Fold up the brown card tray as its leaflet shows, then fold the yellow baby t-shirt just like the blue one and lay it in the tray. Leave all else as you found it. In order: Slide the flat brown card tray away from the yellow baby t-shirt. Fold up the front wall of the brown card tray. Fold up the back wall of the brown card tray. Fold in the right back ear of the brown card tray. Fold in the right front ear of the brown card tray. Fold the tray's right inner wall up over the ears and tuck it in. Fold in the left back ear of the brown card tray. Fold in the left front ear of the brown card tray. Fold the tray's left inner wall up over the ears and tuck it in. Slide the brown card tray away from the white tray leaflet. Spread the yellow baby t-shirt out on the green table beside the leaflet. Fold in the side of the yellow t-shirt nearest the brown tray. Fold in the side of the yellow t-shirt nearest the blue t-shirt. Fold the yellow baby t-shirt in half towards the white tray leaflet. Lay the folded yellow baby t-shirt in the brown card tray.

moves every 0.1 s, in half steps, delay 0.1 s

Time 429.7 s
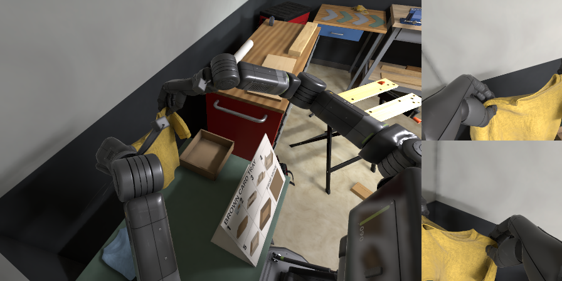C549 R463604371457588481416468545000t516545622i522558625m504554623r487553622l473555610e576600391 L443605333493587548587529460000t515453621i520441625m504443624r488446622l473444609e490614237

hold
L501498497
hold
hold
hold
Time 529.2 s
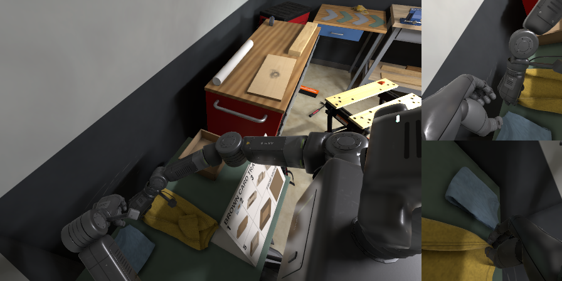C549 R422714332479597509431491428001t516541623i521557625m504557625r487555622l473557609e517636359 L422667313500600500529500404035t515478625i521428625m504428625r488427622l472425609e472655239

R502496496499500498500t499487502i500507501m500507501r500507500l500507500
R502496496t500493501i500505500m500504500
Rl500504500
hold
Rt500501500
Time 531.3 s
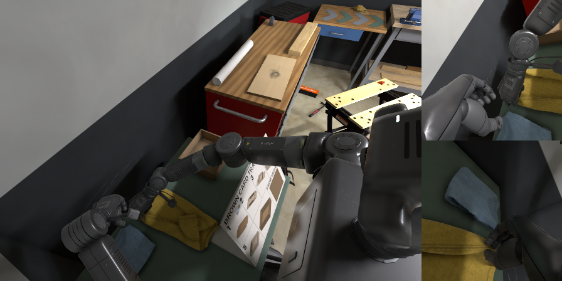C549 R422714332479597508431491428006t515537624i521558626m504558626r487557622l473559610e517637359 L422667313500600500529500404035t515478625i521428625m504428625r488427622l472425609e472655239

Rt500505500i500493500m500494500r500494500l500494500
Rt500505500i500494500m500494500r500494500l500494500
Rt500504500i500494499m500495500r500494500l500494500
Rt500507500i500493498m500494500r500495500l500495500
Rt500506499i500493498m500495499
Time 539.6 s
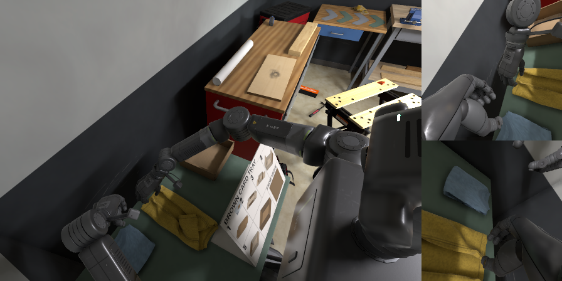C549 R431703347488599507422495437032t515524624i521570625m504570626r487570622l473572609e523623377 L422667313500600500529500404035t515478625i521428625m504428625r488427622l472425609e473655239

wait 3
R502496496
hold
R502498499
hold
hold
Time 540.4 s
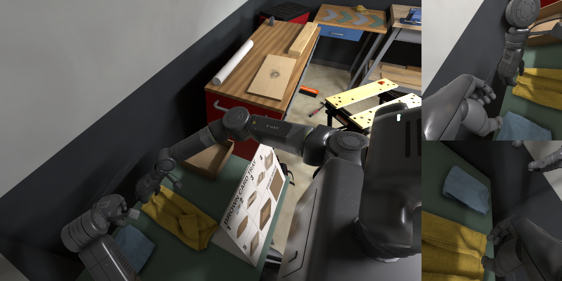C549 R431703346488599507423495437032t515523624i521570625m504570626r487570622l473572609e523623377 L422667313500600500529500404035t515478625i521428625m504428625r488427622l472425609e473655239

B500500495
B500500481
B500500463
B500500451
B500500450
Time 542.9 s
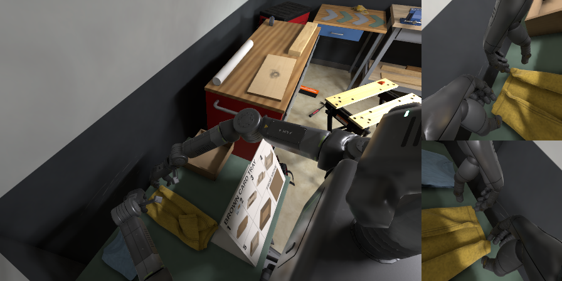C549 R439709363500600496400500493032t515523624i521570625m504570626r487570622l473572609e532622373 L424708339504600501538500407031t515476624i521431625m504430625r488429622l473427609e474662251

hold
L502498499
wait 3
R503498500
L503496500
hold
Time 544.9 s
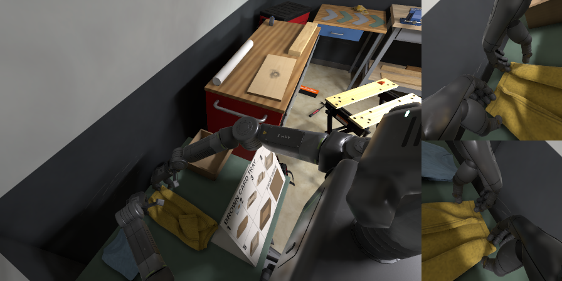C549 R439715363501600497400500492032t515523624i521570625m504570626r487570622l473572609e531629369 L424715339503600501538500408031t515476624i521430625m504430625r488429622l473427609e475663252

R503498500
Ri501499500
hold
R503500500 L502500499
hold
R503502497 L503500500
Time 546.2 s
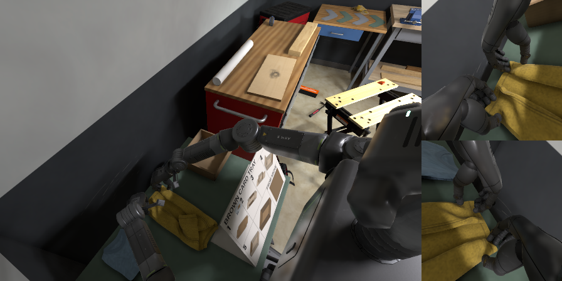C549 R439716363500600497400500492027t515527624i521569625m504569625r487567622l473569609e531629369 L424716339503600501538500408018t516467623i521435625m504432625r488434622l473432609e475663253

R504502499i500495499m500497499r500496500 Lt500497499i500504499r500504500l500504500
Rt500504499i500497499l500498500 L503500500t499505502i500499500r500504500l500504500
Rt500499500i500499500 Lt499507503i500497501m500500501
Rt500497502i500500501m500501501l500499500 L502500499t499507503l500502500
R504502499t500496501i500501501l500499500 Lt500506502i500497501
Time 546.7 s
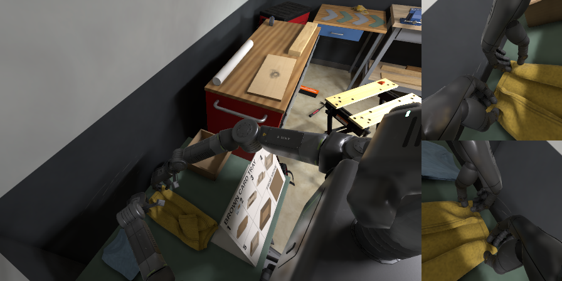C549 R439716363500600497400500492019t515532623i521566624m504566625r487563622l473565609e531630369 L424716339503600501538500408011t516464622i521439624m504436624r488440622l473437609e476663253

Rt500497501r500499500l500498500 Lt500504501r500501500l500502500
Rt500499500i500500501m500499500r500498500l500498500 L502502499t500503501i500499501
Li500499501
Rt500499500r501500500l500501500 L503502500t500503501i500498501r500499500l500498500
Rt500498501i500501500m500501500r500504500l500504500 Lt500504501i500496501m500498501r500495500l500494500
Rt500497501i500502500r500506500l500506500 Lt500505501i500495501m500497501r500493500l500492500
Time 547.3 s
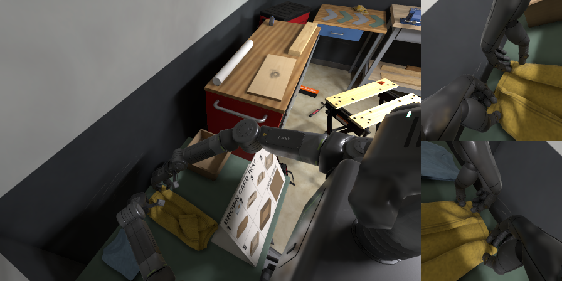C549 R439716363500600497400500492021t515529624i521565625m504566625r488562622l473565609e531630369 L424716339502600501538500408016t515468624i521438625m504436624r488439622l473437609e476663253

R504502499 Lt500505501r500494500
Lt500505500i500495501m500496501r500496500
Lt500504500i500495501
L502500499i500495501
Rt500502499r500498500l500498500 Lt500499500i501497501m500499502r500501500l500501500
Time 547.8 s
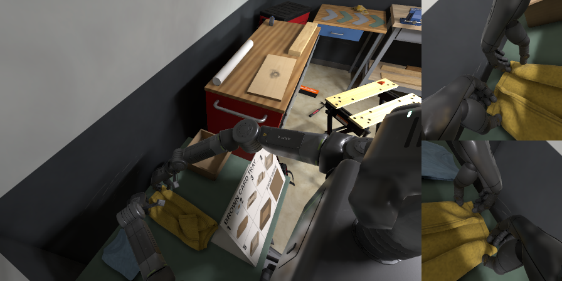C549 R439716363500600497400500492024t515527625i521566625m504567625r487567622l473569609e531630369 L424716339503600501538500408026t515474624i521434625m504433625r488433622l473431609e476663253

R502504499t500501500i500500501m500499501r500499500l500499500 L500502500t500495499i500501499m500499500r500506500l500505500
Rm500499500 Lt501489498i500505499m500501500l500506500
R504502499t500503500i500499500r500496500l500496500 Lt501484496i500508498m500503499
R504502499t501510498i500497499m500498499r500494500l500494500 Lt501485495i500508498
Rt501515496i500494498m500497499 L503500500t501486495i500508498m500504499r500502500l500502500
Rt501517495i500492498m500496499 L503500500i499506498
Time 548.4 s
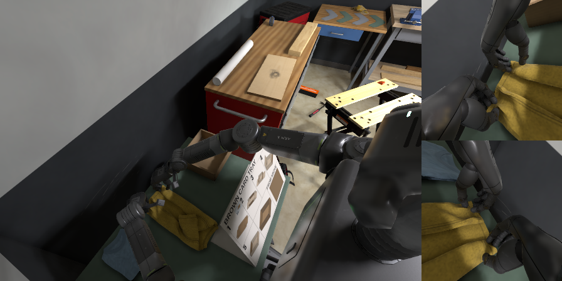C549 R439716363500600497400500492016t515533624i521564625m504565625r487562622l473564609e531630368 L424716339503600501538500408004t516458620i521442623m504436624r488438622l473437609e476663253

R504502499t501515495i500491498m500496499 Lt501494498m500503499r500502500l500502500
Rm500496499r500499500l500499500 L502500499i500504499m500503500r500502500l500502500
Rt501505498r500498500l500498500 Lt500498500i500503499m500502500
R504502499t500501500i499496499m500499500r500497500l500497500 Lt500500501i500503500r500502500l500502500
Rt500498501i499497500m500500501 L502502499t500502502i500502500m500500501r500502500
Lt500502501i500501500l500502500
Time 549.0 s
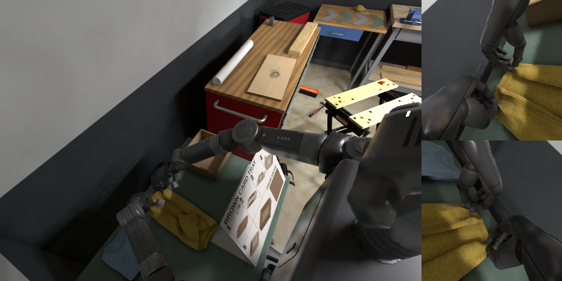C549 R438716363500600497400500492001t516543621i521559625m504560624r487557622l473559609e531630368 L424717340503600501538500408000t516455621i521444624m504440623r488443622l473441609e476663253

R504504499r500499500l500499500 Lt500501501i500501500m500501501r500502500
R503504500t500501500i500497499m500499500r500498500l500498500 Lt500499500i500502500l500502500
Rt500505499i500496499m500498500 L501502502t501493498i500505499m500503500
R504504499t501507497i500495498m500497499 Lt501491496i500506498m500503499r500501500
R504502499t501512495i500492497m500496498 Lt501490496i499507497m500504499r500502500l500501500
Rt501513495i500491497r500499500l500499500 L502500499t502490496i499507497l500501500
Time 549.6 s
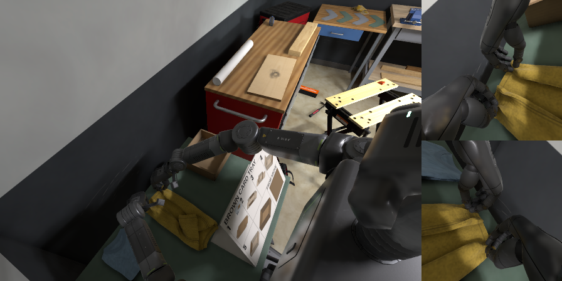C549 R438716363500600497400500492000t516544621i521558624m504558624r487555622l473557609e531630368 L424717340503600501538500408000t515454620i521445624m504443623r488445622l473443609e475662254

R502504499
Ri499491497 Ll500501500
R503502497i499490497m501497500 L501502502i500508497r500501500
Rr500499500 Lm500502500
Rm500498500l500499500
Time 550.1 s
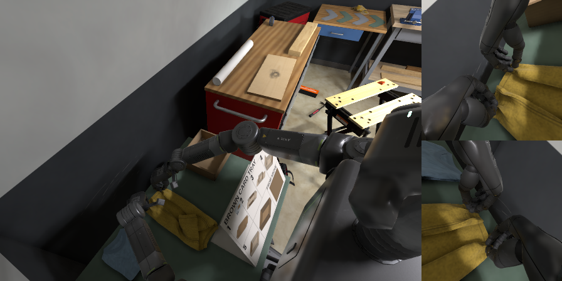C549 R438716363500600497400500492000t516544622i521557625m504556624r487554622l473556609e530631367 L424717340503600501538500408000t515453620i521445624m504445623r488447622l473444609e475662254

Rt501514494i499490496m500497499r500499500 Lt502491496l500501500
Rr500499500 L502500499
Rl500499500 Lt502490496
Ri499489496 Li499508497
hold
Li499509497r500501500
hold
R503500500t502514494 L502498499499500498500l499501500
R504490499 L503486497499502496500m500502500
R506478498499500498500 L504474499498504494500
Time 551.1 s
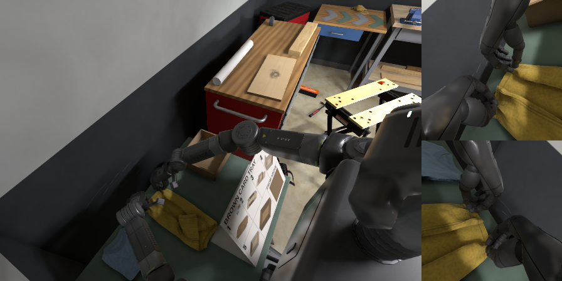C549 R438715363500600497400500492000t515545622i521558625m504555624r487553622l473555609e531630368 L424716340504600501538499407000t515453621i521445624m504445624r488448622l472446609e475662254

R506468498 L504464499498504494500m500502499
R507462496 L506460498498504494500t502490496i499510497m500502499r500501500
R510464494499500498500 L509462495498504494500t500508504i500500501m500500502r500503500l500503500
R508478493 L507476496t500505504i500503501m500502502r500505500l500505500
R506490498 Lt500503503i500505500m500503501
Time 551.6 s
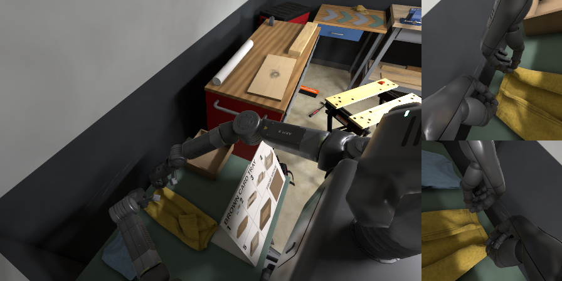C549 R439708362501600496400501492000t515545622i521558625m504555624r487553622l473555609e532623373 L425708339509600498535495406000t514457624i521445626m504446625r488450622l472448610e473660254

Lt501499500i500503499m500501500r500499499l501499500
Lt502488496i500508497m500504498
Lt502483493i499510496m500505498r500497500
L503498500501504502500t502487495i499508497m500504498
L503500497502512506500t501495497i499504498m500500499r500497501l499497500
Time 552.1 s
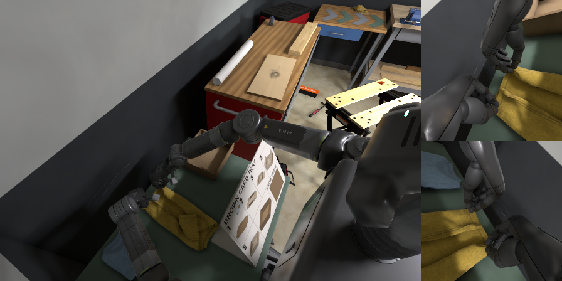C549 R440708362502600495400501492000t515545622i521558625m504555624r487553622l473555609e532623373 L425708339509600498534496406000t514455623i521447626m504449625r488449622l473447610e473660254

L502502496506520510500t501503500i500499499m500497500r500496500l499496500
L500504497508524512500t501513501i501491500m500490501r500489500l500493500
L502504499508524512500t501508501i501496500m500496501r500496500l500495500
L502504499508524512500t500510501i501492501m500492501r500492500l499492500
L502504499508524512500t500504500i500497500m500498500r500498500l500496500
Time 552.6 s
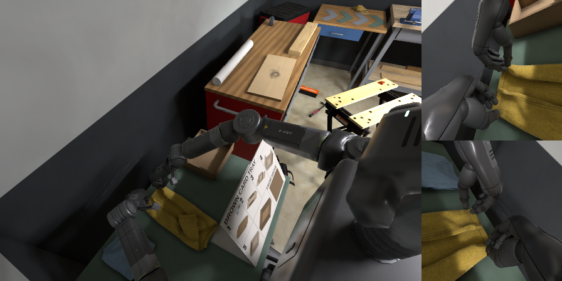C549 R440708362502600495400501492000t515545622i521558625m504555624r487553622l473555609e532623373 L425709339499600504514504401009t515465624i522441625m504442626r488441622l472440610e472661251

L502504496508526512500t500507500i499493500m500492500r500492500l500492500
L502504496506522510500t500510500i499490500m500489500r500490500l500491500
L502508499i500491500l500491500
L501512502501504502500l500494500
L503514503r500498500
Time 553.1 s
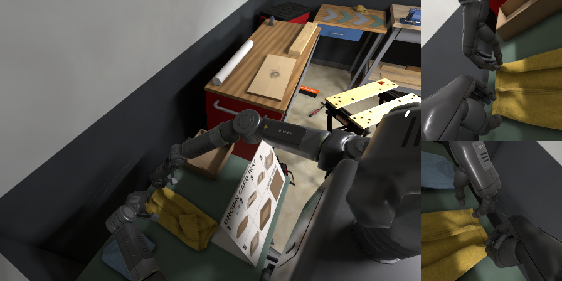C549 R440708362502600495400501492000t515545622i521558625m504555624r487553622l473555609e532623373 L424712339493599509498509400032t514476624i521430625m504429626r488429622l472428610e472661250

L501514502
L503514500
L503512500
L503506500
hold
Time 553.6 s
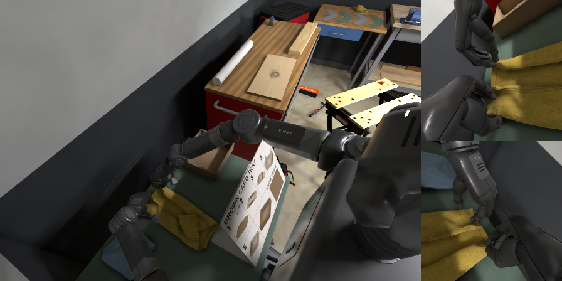C549 R440708362502600495400501492000t515545622i521558625m504555624r487553622l473555609e532623373 L424716339493599509498509400033t514477624i521429625m504429626r488429622l472427610e473661251

hold
L502498499
L502500499
hold
L503500500
L503500500
L503500500
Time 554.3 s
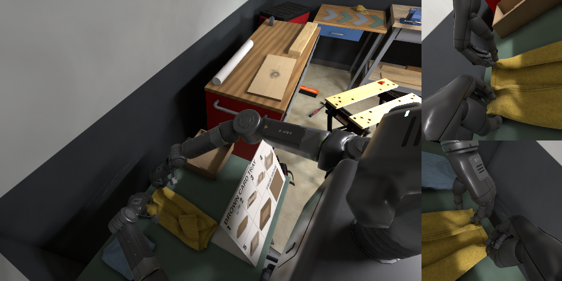C549 R440708362502600495400501492000t515545622i521558625m504555624r487553622l473555609e532623373 L424716339493599509498509400033t514477624i521429625m504429626r488429622l472427610e473661252

L503500500t501498500i500501500m500501500r500503500l500503500
L501502502t501494499i500503499m500502499r500506500l500506500
Lt501488498i500506499m500504499
Lt502480495i499510498m500506498
L504500502t503476492i499513497m500507498r500502500l500502500
L503500500t502483494m500506498r500503500l500503500
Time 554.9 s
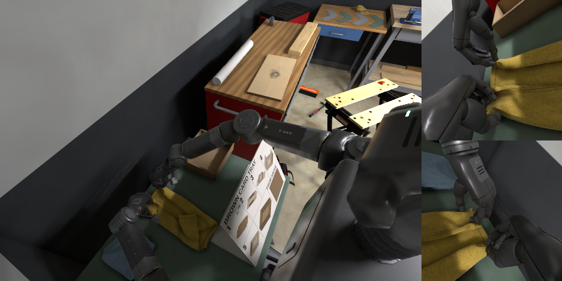C549 R440708362502600495400501492000t515545622i521558625m504555624r487553622l473555609e532623373 L424717340493599509498509400013t516463621i521436624m504434624r488435622l472433610e473661252

Lt500496499i500504499m500503500r500504500l500504500
L502500499t499505503i500501501r500504500l500504500
Lt499507504i500499501
L502502499t499508503m500500501r500503500l500502500
Lt499506502l500503500
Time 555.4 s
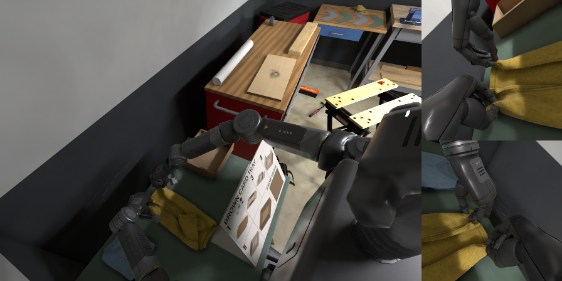C549 R440708362502600495400501492000t515545622i521558625m504555624r487553622l473555609e532623373 L424717340493599509498509400006t516460622i520440624m504438624r488439622l472437610e473661253

L502502499t500505501r500502500
Lt500503501i500498501m500500501
Lt500504501i501497501m500499501r500498500l500498500
L503502500t500506501i501495501m500497501r500494500l500494500
Lt500507501i500494501m500496500r500492500l500493500
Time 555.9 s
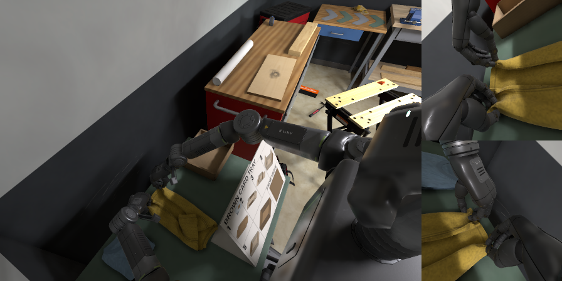C549 R440708362502600495400501492000t515545622i521558625m504555624r487553622l473555609e532623373 L424717340493599509498509400013t515466623i521439624m504437625r488439622l473438610e473661253

Lt500507501i500494501m500496500l500494500
Lt500507501i500495501
Lt500503501i500497501r500502500l500501500
L502504499t500496500i500501500m500502500r500505500l500505500
L502502499t501488497i500505499m500504499r500505500
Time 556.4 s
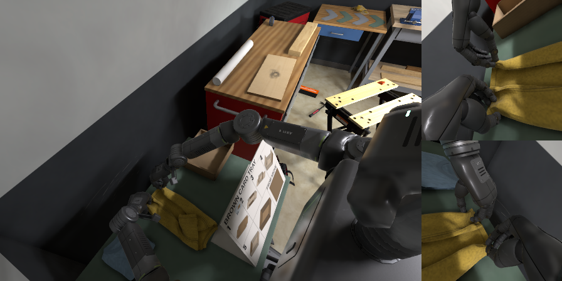C549 R440708362502600495400501492000t515545622i521558625m504555624r487553622l473555609e532623373 L424717341493599509498509400020t515469624i521435625m504433625r488436622l473434610e473660253

Lt502481494i500509498m500506499
Lt502479492i500511497m500506498r500502500
L503502500t501486495l500501500
Lt501489496i499509497m500504499r500502500l500502500
L503502500r500502500
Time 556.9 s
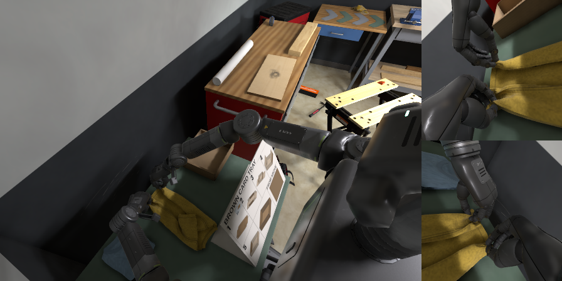C549 R440708362502600495400501492000t515545622i521558625m504555624r487553622l473555609e532623373 L424717341493599509498509400000t516454620i521440624m504440623r488440622l473438610e473660253

Lt501487494i499511496m500504499r500503500l500502500
L501502502t502487494l500502500
Lt502486494i500512496
L503502503m501503499
Li500513496r500501500l500501500
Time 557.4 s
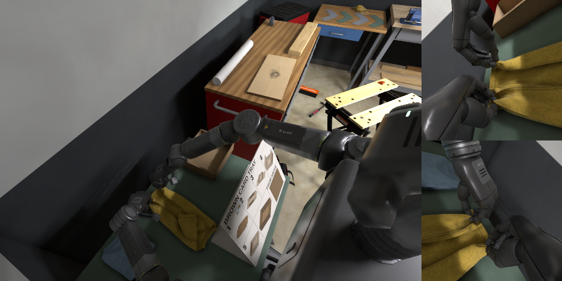C549 R440708362502600495400501492000t515545622i521558625m504555624r487553622l473555609e532623373 L424717341493599509498509400000t516453620i521439624m504443623r488443622l473440610e473660254

L504502502t502486493m500503499
Li499514496m500504499r500501500l500501500
L504502502t501485493r500501500l500501500
Li499514495r500501500l500501500
Lt502484492i499515495m500504499r500502500l500502500
Lt502483492
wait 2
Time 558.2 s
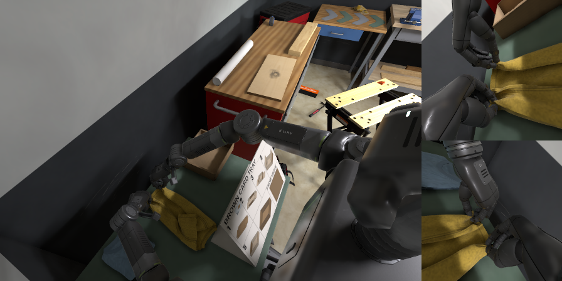C549 R440708362502600495400501492000t515545622i521558625m504555624r487553622l473555609e532623373 L424717342493599509498509400000t517454621i522440625m504445623r488446622l473444610e473660254

Lt502482491i499515494r500501500l500501500
Lm500504498
hold
hold
Lm501503499
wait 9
L506488498496498495500
L507474496493496492500
L506464495493494492500i498516494
R504496499 L506460495493494492500
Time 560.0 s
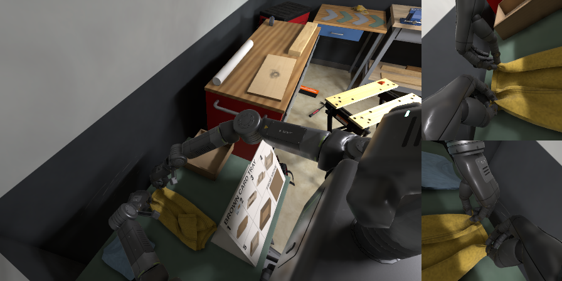C549 R440708362502600495400501492000t515545622i521558625m504555624r487553622l473555609e532623373 L425714341496600506500506400000t517454621i522440625m504445623r488446622l473444610e472659254

R507486496 L510462494493496492500
R510476494499500498500 L513466494493496492500
R512470492499498498500 L515468492493496492500
R513472494 L513468491493496492500
R513472494499498498500 L513468491493494492500
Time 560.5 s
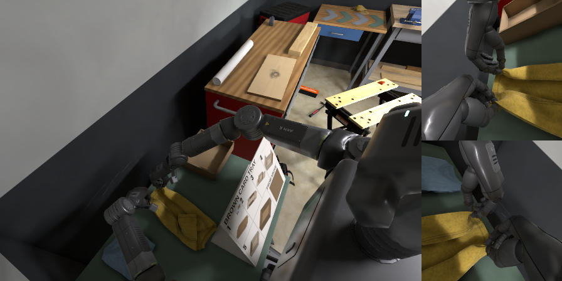C549 R441704361502600495400502492000t515545622i521558625m504555624r487553622l473555609e533618376 L427705340503600500505500400000t516454621i521440625m504445623r488446622l473444610e470658252

R515472492497498497500 L515470492495494491500
R519472488499498496500 L520470490495496491500
R528472483498498494500 L526470485494494490500
R531470481495498494500 L529472482492494491500
R532470482495498494500e512472516 L529472482492494491500
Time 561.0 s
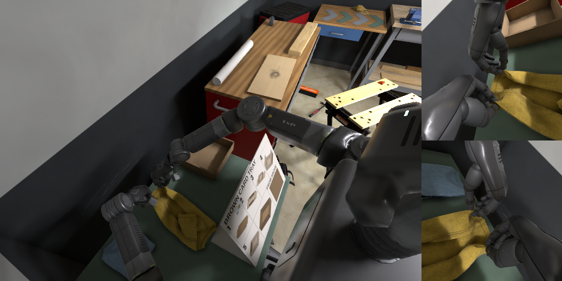C549 R446697358506600493401505490000t515545622i521558625m504555624r487553622l473555609e536611381 L433697336511599495510494401000t516454621i521440625m504445623r488446622l473444610e469658250

R531470481495496494500e508466512 L529472482492494491500
R529474482498498494500e511476512 L528474483494494490500
R519482488499498496500e507492508 L518482490
R509494495e501500502 L509492495
hold
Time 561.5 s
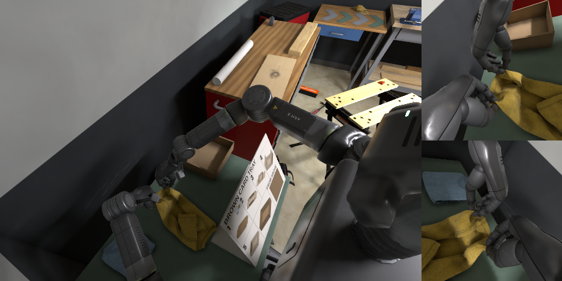C549 R452691354511599490401509487000t515545622i521558625m504555624r487553622l473555609e538606384 L439692332518598491514488402000t516454621i521440625m504445623r488446622l473444610e469659248

hold
hold
hold
Le510506515
L501496502e522514526
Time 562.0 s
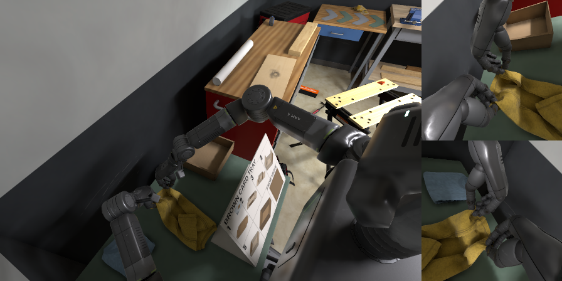C549 R452691354511599490401510487000t515545622i521558625m504555624r487553622l473555609e538606383 L439692332518598491514488402000t516454621i521440625m504445623r488446622l473444610e470659248

Le528516529
L503498500e524514524
Le513506515
hold
L502498499
